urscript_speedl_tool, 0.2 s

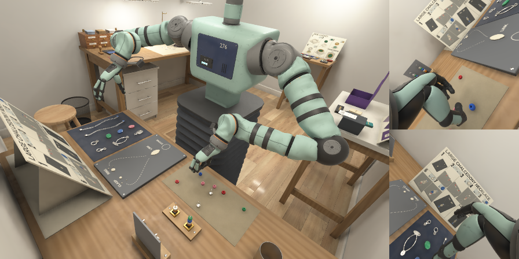R -282 364 702, 0 100 0, -69 0 -72, 81, tips 13 -10 103, 18 89 104, 3 90 105. L 77 540 513, -1 100 0, 79 1 62, 14, tips 14 -21 91, 14 -58 92, 6 -37 62. Base. Camera 582, 6 57 82, 99 -10 0

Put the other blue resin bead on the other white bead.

speedl(in_tool([0.000, 0.000, 0.000, 0.00, 0.00, 0.00]), a=5) # right
rq_move(0) # right
set_thumb([0.000, 0.000, 0.000]) # right
set_index([0.000, 0.000, 0.000]) # right
set_middle([0.000, 0.000, 0.000]) # right
speedl(in_tool([0.025, 0.049, 0.042, 0.00, 0.00, 0.04]), a=5) # left
rq_move(210) # left
set_thumb([0.000, 0.000, 0.000]) # left
set_index([0.000, 0.000, 0.000]) # left
set_middle([0.000, 0.000, 0.000]) # left
set_base([0.000, 0.000, 0.00])
